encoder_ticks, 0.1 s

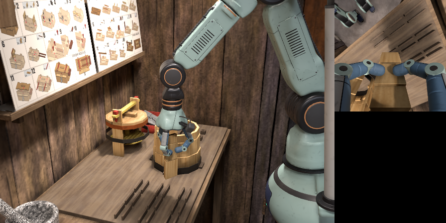R joints -19 10 121 -3 40 -3, 361 133 176, 1 1 -100, 91 41 1, 17, tips 0 -19 131, 14 5 131, -14 7 132. Torso joints 274. Base. Camera 52 1042 675, 31 -88 -35, -94 -33 0
1828,2167,3428,2013,2503,2014,17,0,-19,131,14,5,131,-14,7,132,274,0,0,2048

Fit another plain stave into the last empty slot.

1878,2160,3385,2022,2551,2160,2,0,-18,130,8,5,128,-7,4,128,274,0,0,2048
